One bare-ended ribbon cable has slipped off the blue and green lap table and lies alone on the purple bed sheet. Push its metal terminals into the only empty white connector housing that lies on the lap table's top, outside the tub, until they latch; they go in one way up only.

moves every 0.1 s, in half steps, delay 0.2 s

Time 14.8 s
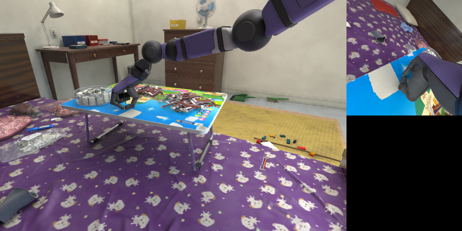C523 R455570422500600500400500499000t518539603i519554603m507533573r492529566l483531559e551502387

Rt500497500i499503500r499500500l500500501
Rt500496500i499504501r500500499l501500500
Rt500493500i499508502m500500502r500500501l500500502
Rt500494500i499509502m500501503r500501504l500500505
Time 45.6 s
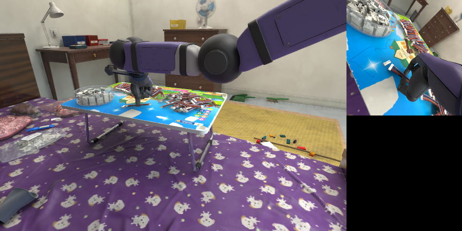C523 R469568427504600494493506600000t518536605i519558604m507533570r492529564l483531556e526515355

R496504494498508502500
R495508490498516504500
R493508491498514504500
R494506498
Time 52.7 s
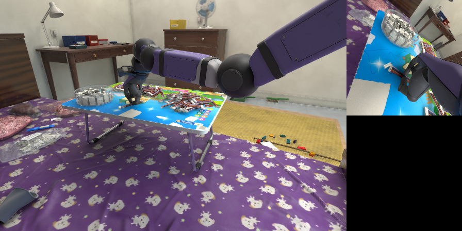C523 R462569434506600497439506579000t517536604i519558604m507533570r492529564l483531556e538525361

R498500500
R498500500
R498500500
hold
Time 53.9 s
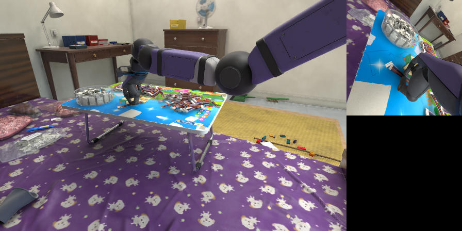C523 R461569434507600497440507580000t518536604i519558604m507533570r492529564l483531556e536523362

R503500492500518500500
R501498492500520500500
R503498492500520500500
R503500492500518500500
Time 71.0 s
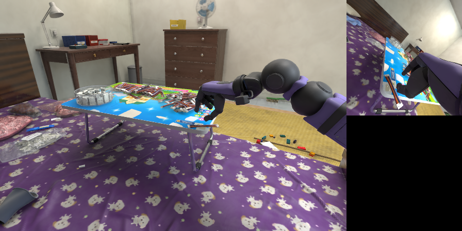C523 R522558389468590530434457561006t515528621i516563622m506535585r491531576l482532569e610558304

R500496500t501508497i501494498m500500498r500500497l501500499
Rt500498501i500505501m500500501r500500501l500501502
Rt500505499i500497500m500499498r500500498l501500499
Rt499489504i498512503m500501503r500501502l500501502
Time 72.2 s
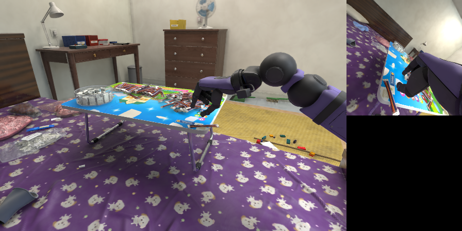C523 R519556390465590526427457553010t515527622i515568623m506536587r492532578l482532570e615559315

B485445578
B481443582
B477442584
B474443585
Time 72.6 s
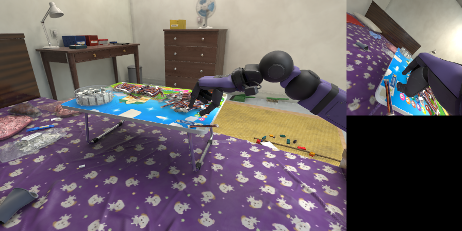C523 R519556391460590518418457536010t515527622i515568623m506536587r492532578l482532570e627559336

R500500500 B471446584
B469450581
B468454576
B468460571
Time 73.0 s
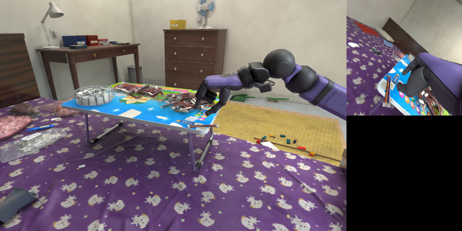C523 R524556390457590508411457516010t515527622i515568623m506536587r492532578l482532570e640559363

B470466564
B473472555
B477478546
B481484535
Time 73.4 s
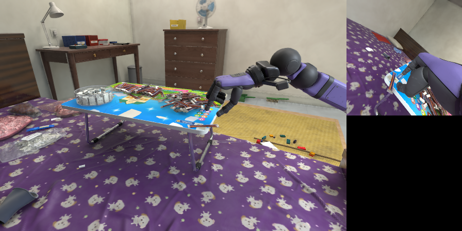C523 R532556387457590499410457498010t515527622i515568623m506536587r492532578l482532570e651559385

B487490524
B493495513
hold
hold
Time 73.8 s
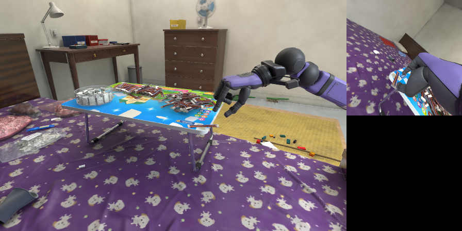C523 R537556386457590495411457490010t515527622i515568623m506536587r492532578l482532570e657559397

hold
hold
hold
R500500500500500504500t500496500i500504500
R502502498499502508500
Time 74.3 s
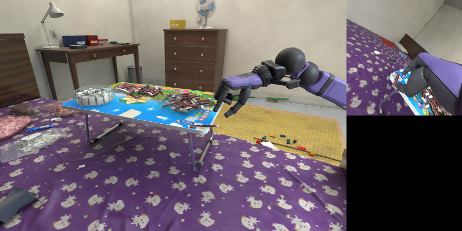C523 R537556386457590495411457489010t515527622i515568623m506536587r492532578l482532570e657559397

R508506495499504512500i500504500
R513512491499506514500
R517520487501506516500
R521526486502506520500
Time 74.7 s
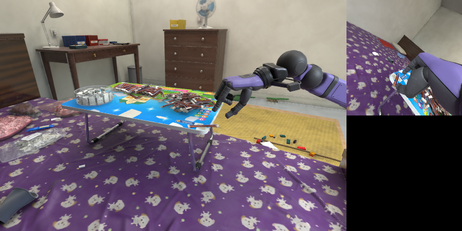C523 R537556385452588495413452491015t515524622i515571623m506536587r492532578l482532570e661558399

R523530486504506524500
R521530490504508528500
R516526495502508532500
R510522501499508534500
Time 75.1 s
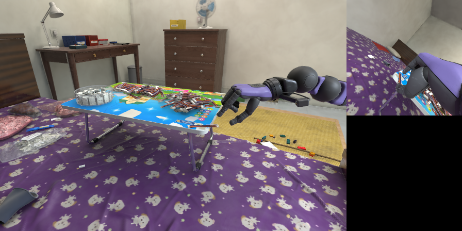C523 R541560382441581498420441494015t515524622i515572623m506536587r492532578l482532570e670554409

R510520505497508536500
R508516505497506538500
R506514506497506538500
R506512506495506538500
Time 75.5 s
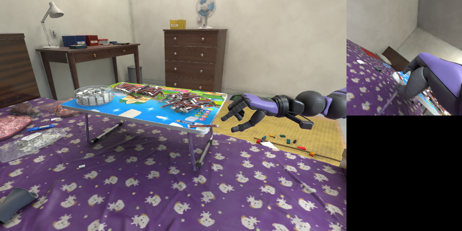C523 R543565382424565502435424498016t515524622i515572623m506536587r492532578l482532570e673552420

R506510506495504538500
R505510508497502540500
R507510509497502540500
R506510506499502538500
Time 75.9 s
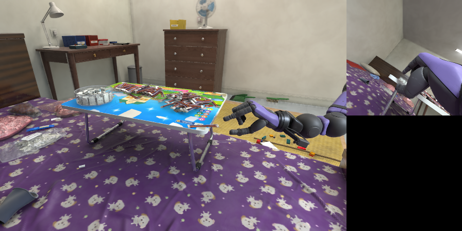C523 R544566384410543503458409502016t515524622i515572623m506536587r492532578l482532570e669552422

R504508502501500538500
R502510500503500536500
R502508498504500530500
R500504496504500520500
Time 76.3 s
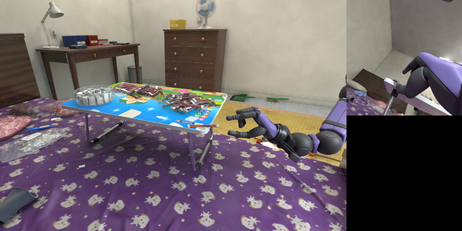C523 R545568385401516504484401503016t515524622i515572623m506536587r492532578l482532570e663555417

R500502498503500510500
hold
hold
hold
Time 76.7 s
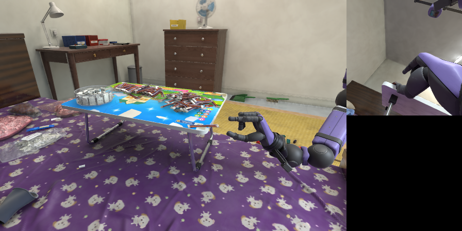C523 R545568385400500503500400500016t515524622i515572623m506536587r492532578l482532570e656558411

hold
hold
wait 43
R486500503t500506500i500493500
R473502506
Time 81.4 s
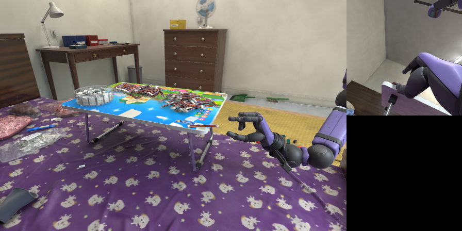C523 R545568385400500503500400500016t515524622i515572623m506536587r492532578l482532570e656558411

R465502505t500505499i500492499
R467502506t501514495i502483496m500499497r500499497l501500498
R473502506t500504498i501495499m500500499r500499500l501501500
R480502504t501511497i502489498m500499497r500499497l501500498
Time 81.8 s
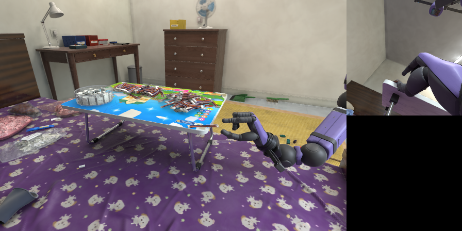C523 R540568386400500504500400500006t515529622i515564622m506536587r492532578l482532570e656558408

R486502501t502516494i503485495m500498496r500499496l501499496
R490502501t503522490i504478491r500499496
Rt498489504i497514503m500501503r500501502l500501502
Rt498486505i496517503m500501503l500501502
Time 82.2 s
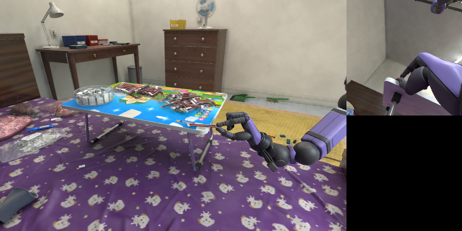C523 R536569386400500504500400500000t516541618i518552620m506535583r492531575l482531567e654559405

Rt498484505i496519503
Rt500493502i499507501m500501502l500501503
Rt500500499i500499500
R498500500t501503499i501496500
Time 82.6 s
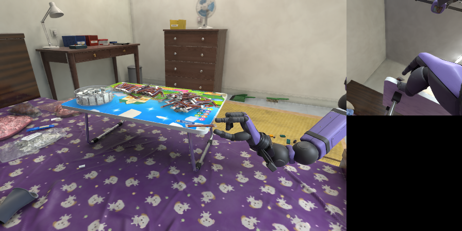C523 R536569387400500504500400500010t514528623i515569623m506535585r492532578l482532568e654559405

R492498499l500500501
R488498501t500506500i501494499
R490498501t500505500
R494498502t500505500
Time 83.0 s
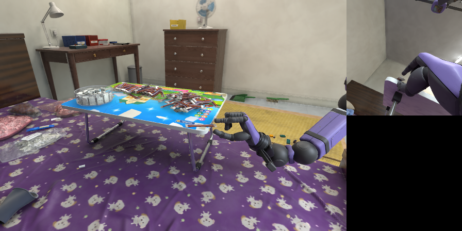C523 R535569386400500503500400500006t515530622i516566623m506536587r492532578l482532570e654559405

Rt500504500i500501500
R500500500t500504500i499503501
Rt500504500
Rt500505500i499506501
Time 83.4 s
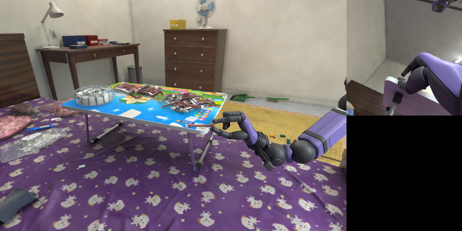C523 R534568387400500504500400500000t515536622i516562622m506536587r492532578l482532570e653559404

Rt500505500
Rt500505499
Rt500502499i501497500
Rt500504498i501493499m500499497r500499497l501500498
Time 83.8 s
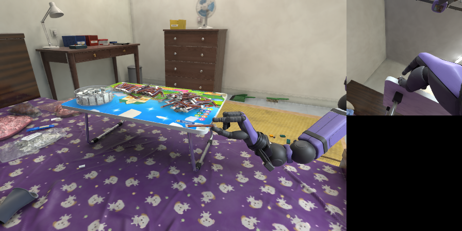C523 R534569387400500504500400500000t516539623i515568623m506537587r492532578l482532570e653559404

Rt499504499m500499500r500499500l500500501
Rt499504500l500500501
Rt499503500i500501500m500500501
hold
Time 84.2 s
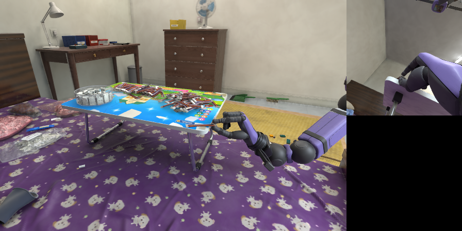C523 R534569387400500504500400500000t516541622i516562622m506537587r492531578l482532570e653559404

hold
Ri499502500
hold
Rt500505498i500502500m500499499r500500498l501500499
Rt500506497i500501500m500498496r500499496l501500497
Rl501499496
Rm500498496r500499496l501499496
